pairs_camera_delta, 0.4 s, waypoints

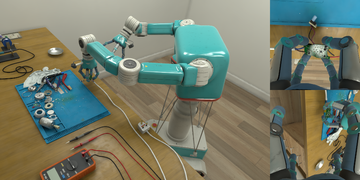R -139 -201 1193, -58 81 8, -81 -55 -20, 126, tips 0 -73 123, 73 0 123, 0 73 123, -73 0 123. L -253 -70 1157, -9 78 62, -99 -11 0, 34, tips 0 26 122, 25 0 122, 0 -21 122, -26 0 122. Camera 733, 9 -78 -62

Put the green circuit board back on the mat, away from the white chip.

R: position x=+0 y=+0 z=+0 thumb thumb_x=+0 thumb_y=+1 thumb_z=+1 middle middle_x=+0 middle_y=-1 middle_z=+0 ring ring_x=+0 ring_y=+0 ring_z=+0 | L: position x=-14 y=+25 z=-54 rotation rx=+0.7 ry=-6.4 rz=-5.2 grip=-15 thumb thumb_x=+0 thumb_y=-1 thumb_z=+0 index index_x=-2 index_y=+0 index_z=-1 middle middle_x=+1 middle_y=+4 middle_z=-1 ring ring_x=+2 ring_y=+0 ring_z=-1
